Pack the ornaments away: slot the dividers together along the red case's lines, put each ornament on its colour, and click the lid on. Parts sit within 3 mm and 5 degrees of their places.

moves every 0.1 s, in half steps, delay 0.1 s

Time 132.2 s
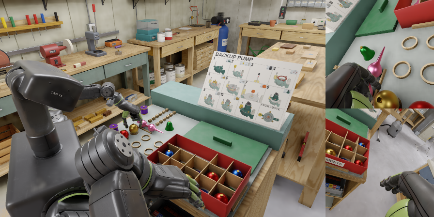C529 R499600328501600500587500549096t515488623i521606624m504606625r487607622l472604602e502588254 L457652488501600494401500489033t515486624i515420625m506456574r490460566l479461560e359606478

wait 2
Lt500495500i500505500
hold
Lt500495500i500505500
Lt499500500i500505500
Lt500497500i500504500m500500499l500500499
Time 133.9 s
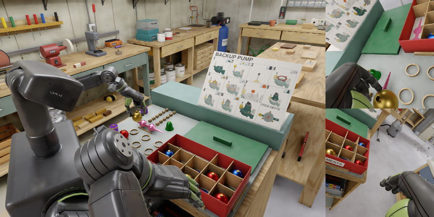C529 R499600328501600500587499549096t515488623i521606624m504606625r487607622l472604602e502588254 L466629477501600493401501489027t515482624i515425625m506456567r490459560l479460554e370604484

L574496416
L574500416
L572500418
L572500418
L572500418e608474496
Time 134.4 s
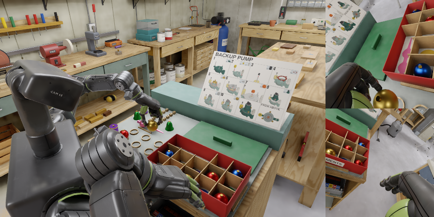C529 R499600328501600500587500549096t515488623i521606624m504606625r487607622l472604602e502588254 L487629455501600493401500489027t515482624i515425625m506455566r490459559l478459554e396597490

L574500418
L572498418
L570502417
L572508418e609486460
L559530433e587498464
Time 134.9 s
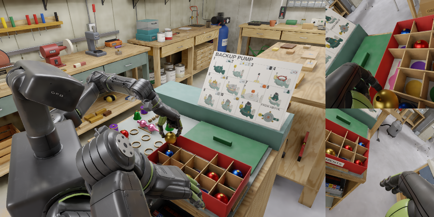C529 R499600328501600500587500549096t515488623i521606624m504606625r487607622l472604602e502588254 L506629432501600492401500489027t515482624i515425625m506455566r490459559l478459554e426591485

L537562457e557522477
L516578480e528538493
L504572494e512534498
L498548500e502524502
L496520502
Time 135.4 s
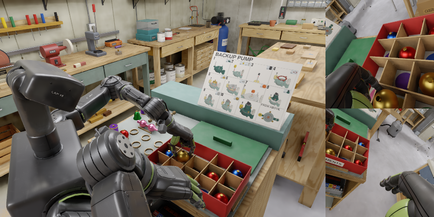C529 R499600328501600500587500549096t515488623i521606624m504606625r487607622l472604602e503588254 L516644421501600492401500489027t515482624i515425625m506455566r490459559l479459554e440596480

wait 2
L498498500
hold
L498496500
hold
Lt501494499
